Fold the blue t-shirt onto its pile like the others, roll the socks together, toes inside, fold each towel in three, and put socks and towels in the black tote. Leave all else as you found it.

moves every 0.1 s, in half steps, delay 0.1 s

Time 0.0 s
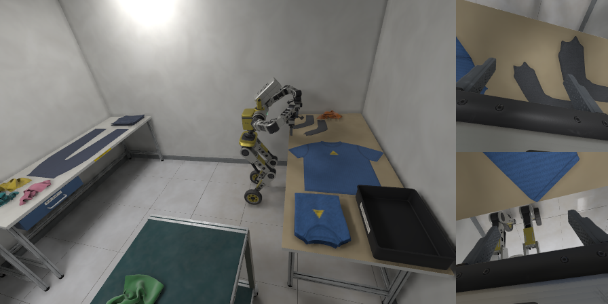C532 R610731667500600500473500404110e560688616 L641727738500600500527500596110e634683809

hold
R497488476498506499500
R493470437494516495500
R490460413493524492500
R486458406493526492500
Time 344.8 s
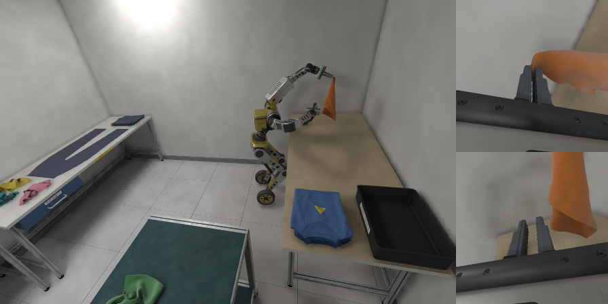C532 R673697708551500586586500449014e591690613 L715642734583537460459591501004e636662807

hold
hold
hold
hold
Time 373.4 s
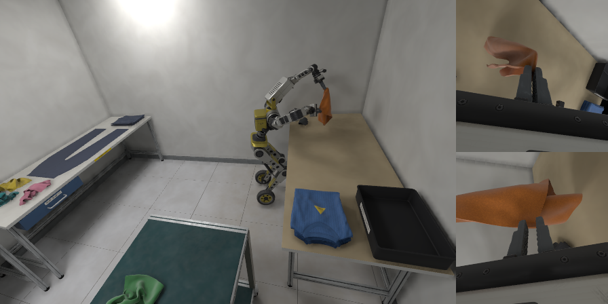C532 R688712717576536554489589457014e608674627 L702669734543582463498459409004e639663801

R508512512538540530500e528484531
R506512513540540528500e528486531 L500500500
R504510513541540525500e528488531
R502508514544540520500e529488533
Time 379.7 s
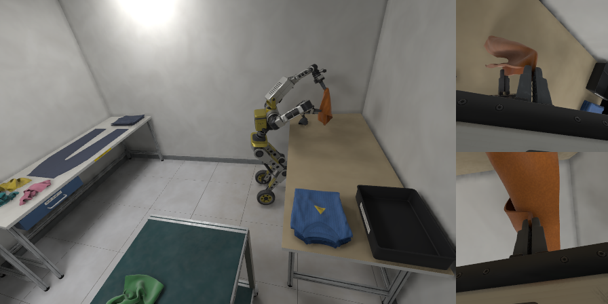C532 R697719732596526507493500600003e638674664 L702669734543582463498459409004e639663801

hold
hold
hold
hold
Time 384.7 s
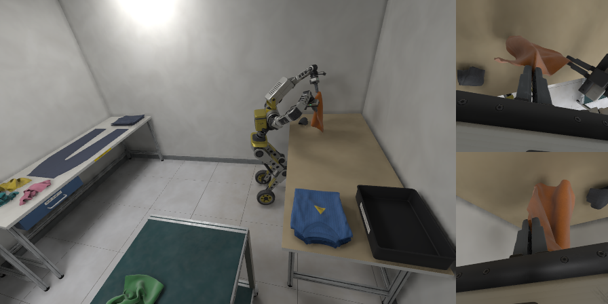C532 R671703699548584525430520568002e605671628 L685675736512592462446474420004e641666802

R473480479486486515500 L475514501505516503500
R473480479488486516500 L475514499505516503500
R473480479488486516500 L475512499504514501500
R471480482488486514500 L474510497504514501500
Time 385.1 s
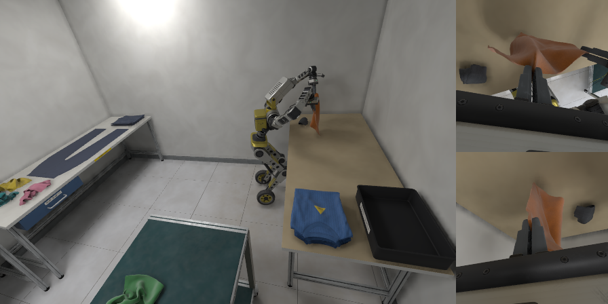C532 R666698694536591521421518558002e603670628 L679678736506593465438476425004e642667803

R472480484488486514500 L474510497505514503500
R474480485488486514500 L474510496505514503500e497496503
R477482486490486514500 L474510496504514501500
R475484487490488514500 L474508497504514501500
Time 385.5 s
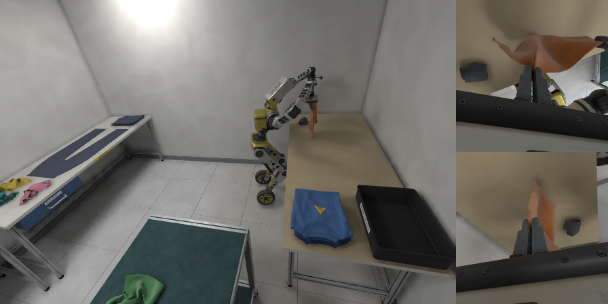C532 R660694690524596515414514548002e604668630 L674680735502595468431478431004e642667804

R475486487490488514500 L476508497502512501500
R478486488491490511500 L477508494503512503500
R478486490491490511500 L478506496503512503500
R481486491493490511500 L480506496504510501500
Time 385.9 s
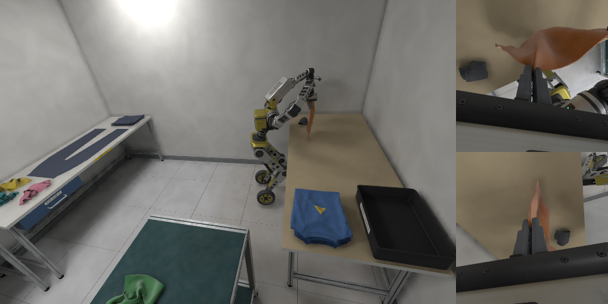C532 R655691688515598510409509540002e604666632 L669682734498595470425478437004e642668805

R481488493492490509500 L482506497504510501500
R483490493492492509500 L482504495502510501500
R483492493494492508500 L482504495502508501500
R486492494494492508500 L484504496502506499500
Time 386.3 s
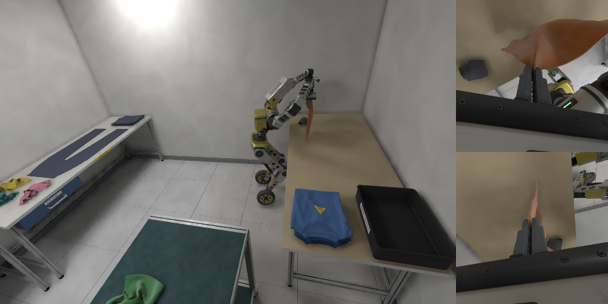C532 R651688686507600505406505534002e605664633 L664683733495596473421479442004e642668804

R486492494494494508500 L487504498502506499500
R488494495495494506500 L489504499501506502500
R491496497497494505500 L491502497501506502500
R493496496497496505500 L493502496
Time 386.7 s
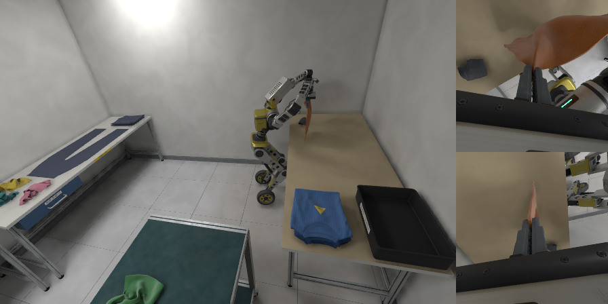C532 R648687685503600502404502529002e605664634 L662684733493596474419480445004e642668804

R495496497 L493502498502504499500
R496498499498498501500
R498498499498498501500 L498500499
L498500501
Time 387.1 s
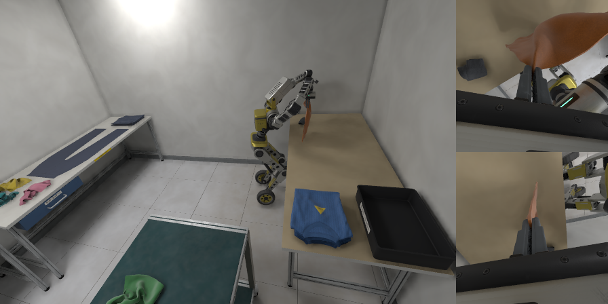C532 R647686684501600500404501527002e605663635 L661684732493597475418480446004e642668804

R500500500
Re494496502
hold
hold
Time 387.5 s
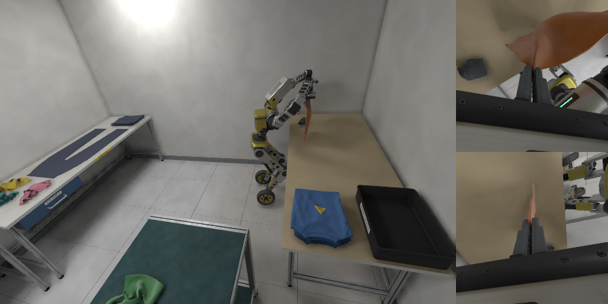C532 R647686684501600500404501527002e605663635 L660684732493597475418480446004e642668804

hold
hold
hold
hold
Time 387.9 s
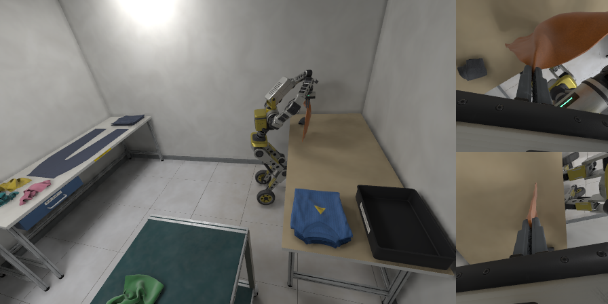C532 R647686684501600500404501527002e604663635 L660684732493597475418480446004e642668804

hold
hold
hold
hold
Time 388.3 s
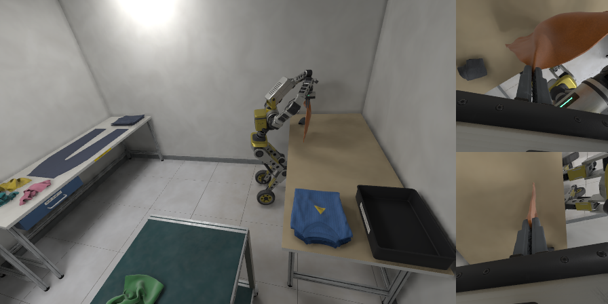C532 R647686684501600500404501527002e604663635 L660684732493597475418480446004e642668804

hold
hold
hold
hold
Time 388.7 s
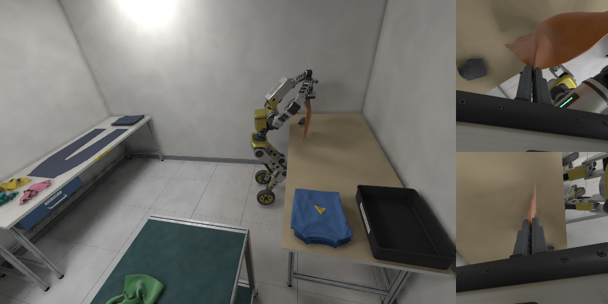C532 R647686684501600500404501527002e604663635 L660684732493597475418480446004e642668804

hold
hold
hold
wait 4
R501504504 L502506506
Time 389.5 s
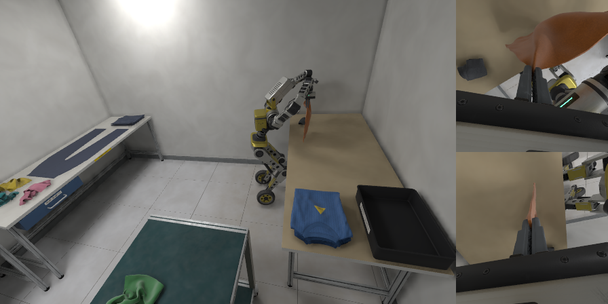C532 R647686684501600500404501527002e604663635 L660684732493597475418480446004e642668804

R502506508 L504512511
R503508510 L507516515
R503508510 L507516515
R505508509 L504516513
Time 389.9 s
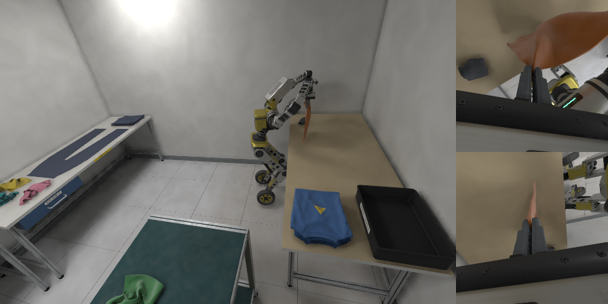C532 R647687686501600500404501527002e605663635 L661687735493597475418480446004e643669806

R504508507 L504516513
R504508507 L507516515
R504508507 L507516515
R504510507 L506518513
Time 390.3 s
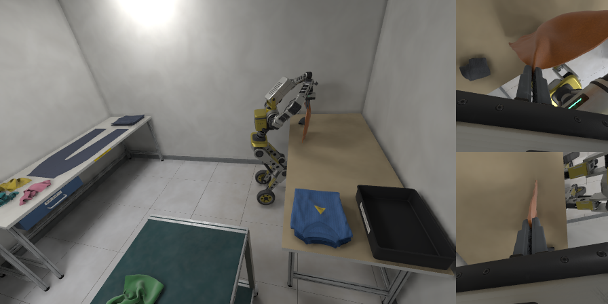C532 R648689687501600500404501527002e606663636 L663690738493597475418480446004e644671810

R506512506 L507520510
R507512504 L510522512
R507512504 L512522511
R508512506 L510522512
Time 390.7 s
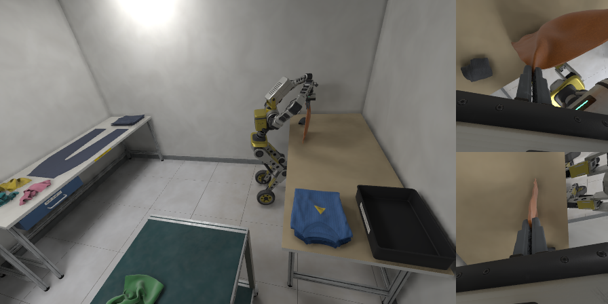C532 R650692689501600500404501527002e607663636 L664695740493597475418480446004e645674813

R510512505 L509520510
R515512500 L516518504
R521514494 L522516495
R527514492 L525514492
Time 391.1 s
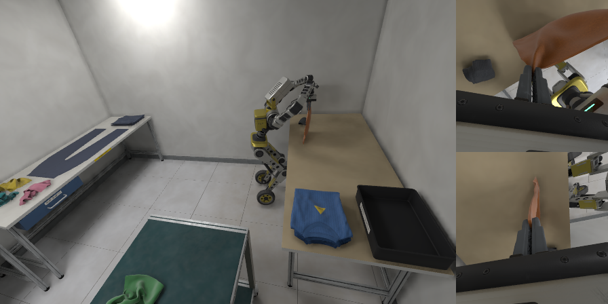C532 R652694689501600500404501527002e609664637 L667699742493597475418480446004e645677815

R527514492 L525514492
R527514494 L525514492
R527516492 L525516492
R529522491e507504502 L527522492499500498500
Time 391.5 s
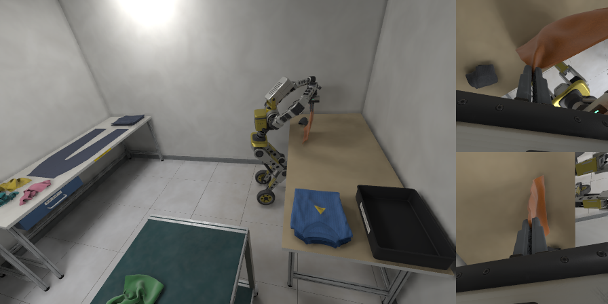C532 R658697687500600500404500527002e612665637 L673702740493597475418480446004e647678813

R531528491499500498500 L529528491499500496500
R533528492499500496500 L531530491
R534530489499500496500 L531530491499502496500
R534532489 L533532492
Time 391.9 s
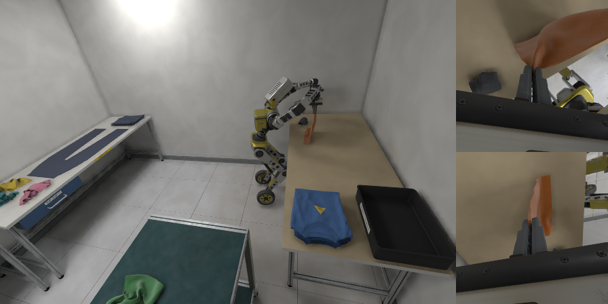C532 R665703686502600499404502528002e614667637 L679708738494597475418481446004e649681811

R533530490499500496500 L531530491499500496500
R533532490 L531532491499500496500
R533532490500498494500 L531532491498500494500
R533532490 L533534492498500494500
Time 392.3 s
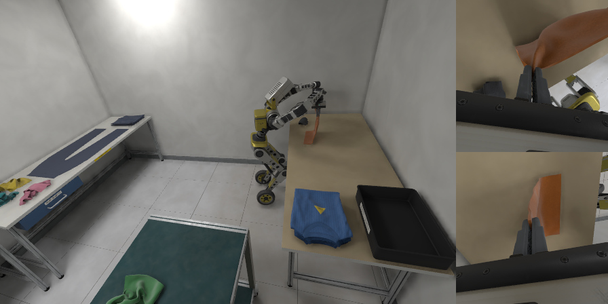C532 R672710683504600499404504528002e617670637 L686715736497596474417483447004e652685809

R533532490498500494500 L531532491498500494500
R533532492 L531532491
R533532492498500494500 L533532490498502494500e507508488
R534532489 L533532492498502494500
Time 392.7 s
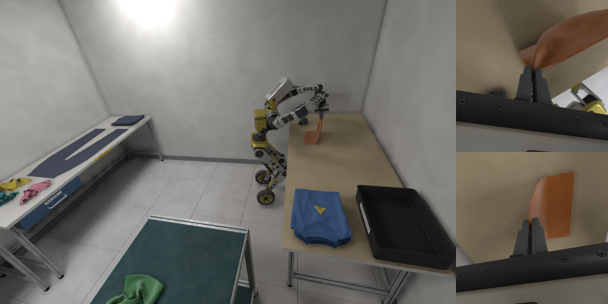C532 R679717681508600498404508527002e620673637 L692722734500596473417485447004e653688807

R533534490498498494500 L531532491498500494500
R533534490498498494500 L533534490498500494500
R533532490498500494500 L533532490498500494500
R534530489498500494500e510506505 L533532490498500494500
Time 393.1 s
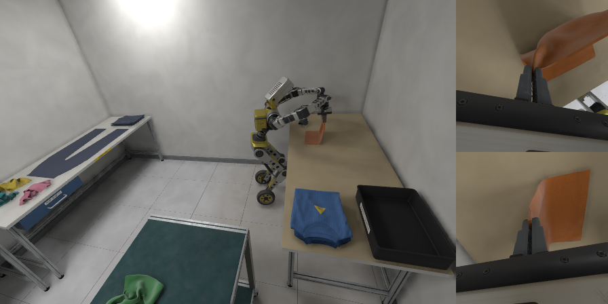C532 R687724679511599497404512527002e623676637 L700729732503596472416487447004e655691804

R534532489498500494500 L533532492500500492500
R533532490498500492500 L533532492500500492500
R533532490498500492500 L533532490498500494500
R533532492498500494500 L533532490498500494500
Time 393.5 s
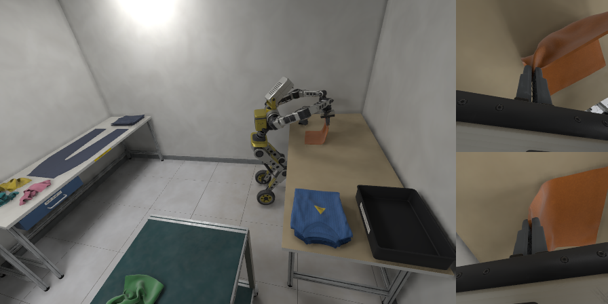C532 R694731677516599496405516527002e626678638 L707736730508595471416491447004e656695801

R533532492498500494500 L533532490498500494500
R531528491498500494500 L531528493498500494500
R529526491498500494500 L529528491498500494500
R527526492498500494500 L527526492500500494500
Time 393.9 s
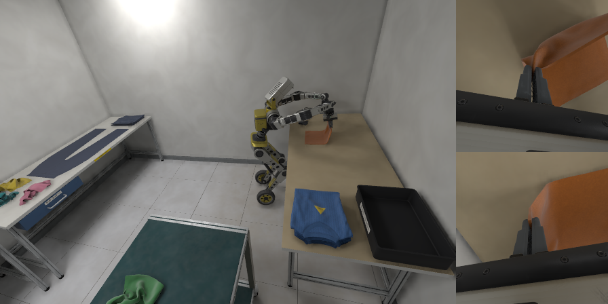C532 R701738675519598494406520527002e629682639 L713742728511595469415493447004e658699797

R525526492498498494500 L525526494500500494500
R525524492500500494500 L525526492498500494500
R523524493498500494500 L525524492498500494500
R515514495499500496500 L515516495
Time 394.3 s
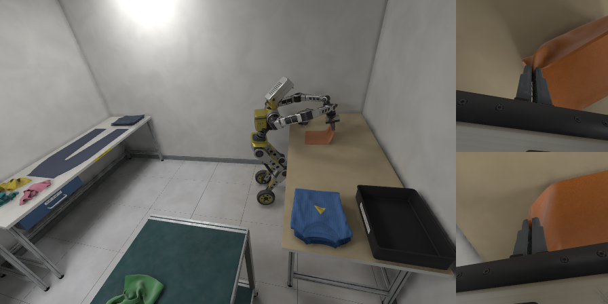C532 R706743674523597494407524527002e632685640 L719748727514594469415495447004e658702794

R506506498
hold
hold
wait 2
R491504499499500496500 L496502501501500502500
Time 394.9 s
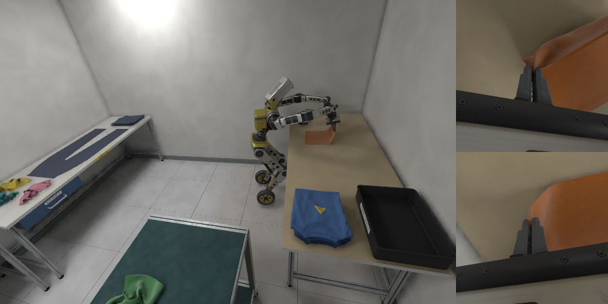C532 R708745673524597493407524527002e633686640 L720750726515594469415496447004e659704792

R485512498498500494500 L492506500501500504500
R482514497498500492500 L489508499501500504500
R481516500498500492500 L489508499501500504500
R479516500498500492500 L486510502501500504500
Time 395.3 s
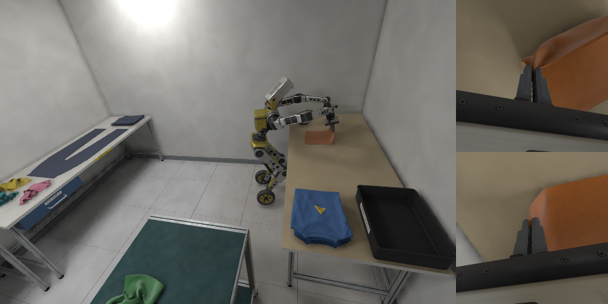C532 R705747673527596492408528526002e630686638 L719750726513594469415495447004e659704792

R479514500498500492500 L484512503503500503500
R479514500498500492500e484494488 L484512503504500505500
R477516501498500494500 L482512503502500506500
R477516501498500494500 L482512503501500504500
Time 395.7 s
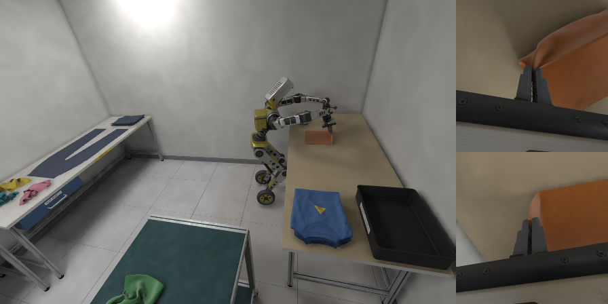C532 R701750673533594491409534526002e627685634 L716753727510595470416493447004e659705794

R480516502498500492500 L485512505501500504500
R478518503497500490500 L483514505501500504500
R476522503497500490500e491514484 L481518506501500504500
R476522505497500490500e492522481 L481520506502500506500
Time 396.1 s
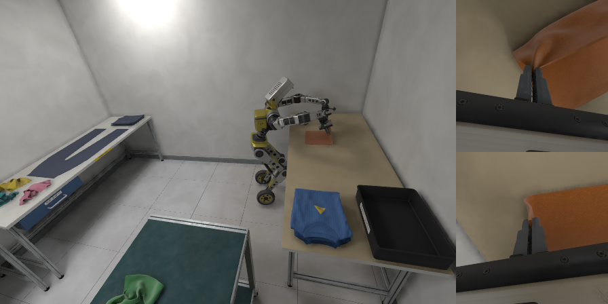C532 R696754674538592489411539525002e624686631 L712756727507595471416490447004e659706796

R478524505498500492500e493520483 L481520506502500506500
R478524503498500492500 L481520506
R478522503497500490500 L481520506501500504500
R480522504497500490500 L483522505502500506500
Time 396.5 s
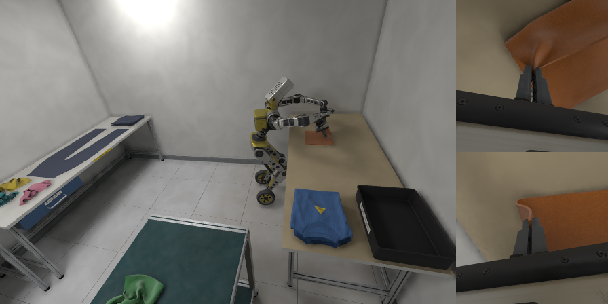C532 R691759675543589488414545524002e623689628 L708760728504596472416488447004e659707799

R482524503498500492500e500520492 L485522505504502507500
R484522503498500492500e498528488 L487520504502500506500
R484522503498500492500e499524490 L486520502502500506500
R482522503498500492500 L485522505502500506500
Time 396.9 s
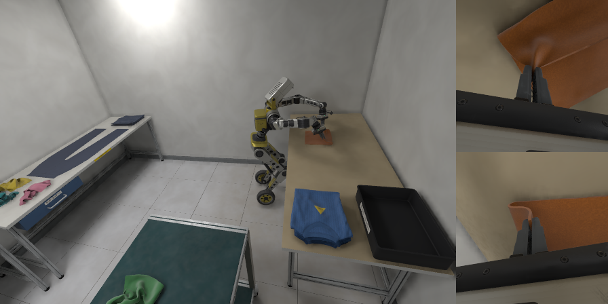C532 R687764675549586487417551524002e622693626 L704764729500596473417485447004e659709800

R484522503498500492500 L485522505502500506500
R488518502498500494500 L489518504502500506500
R490514503499500496500 L492516502
R492514502 L492514502501500504500
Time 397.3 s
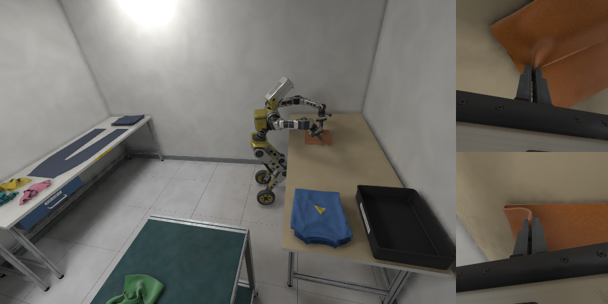C532 R684768676553583485420555523002e622696625 L701769730496597474417482446004e659711801

R494514502499500496500 L493514504501500504500
R494512500 L495514504501500504500
R492512500499500496500 L494514502
L496508501501500502500
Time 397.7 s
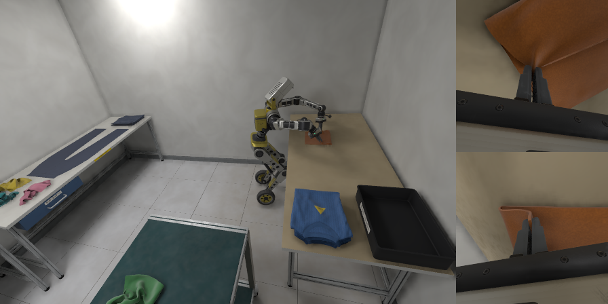C532 R682771677555582485421557523002e623698625 L700772730494597475418481446004e659713801

hold
hold
hold
R500500500500500500521 L500498500500500500538
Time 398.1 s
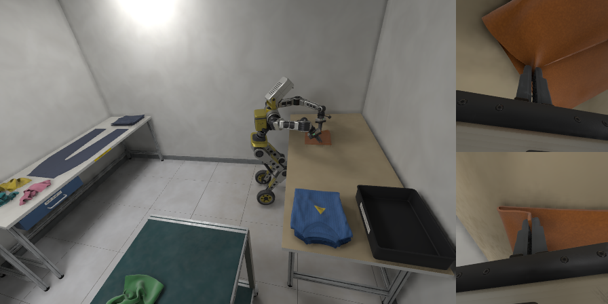C532 R682772677556582485421558522002e623699625 L699773730493597475418480446004e659713801

R500498500
R500496500 L500496500
hold
R498496501
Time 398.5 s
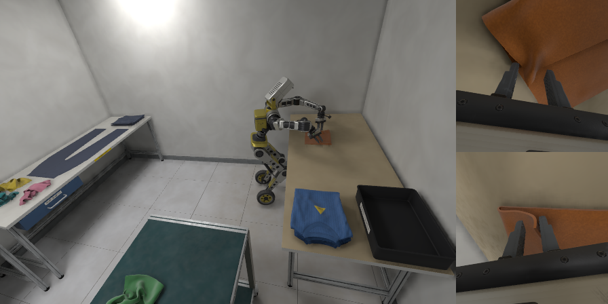C532 R682772677556582485421558522023e623699625 L699773731493597475418480446042e659713801

L500498500
R498496501 L500496500
R498496501 L500494500
R494490502 L498488501
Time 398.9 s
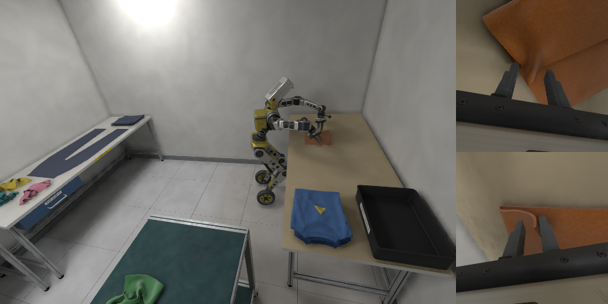C532 R681771677556582485422558522023e622698625 L699772731493597475418480446042e659713801

R489484504 L499480502
R485480505 L497474503
R487478504 L497474503
R487478504 L497474503
